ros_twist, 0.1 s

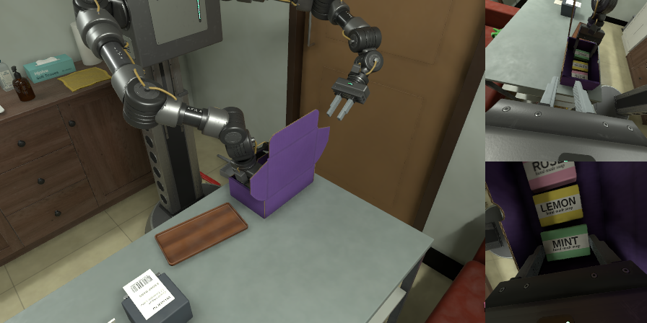R 553 -77 824, 3 26 -97, 100 2 4, 85. L 632 221 1005, 3 -81 -58, -100 -2 -2, 30. Base. Camera 1193 -676 1609, -60 52 -61, 68 73 -5

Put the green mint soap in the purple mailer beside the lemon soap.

right_twist: {linear: {x: 0.004, y: 0.001, z: -0.038}, angular: {x: 0.00, y: 0.00, z: 0.00}}
right_gripper: {position: 0.083}
left_twist: {linear: {x: 0.000, y: 0.000, z: 0.000}, angular: {x: 0.00, y: 0.00, z: 0.00}}
left_gripper: {position: 0.030}
cmd_vel: {linear: {x: 0.000, y: 0.000}, angular: {z: 0.00}}
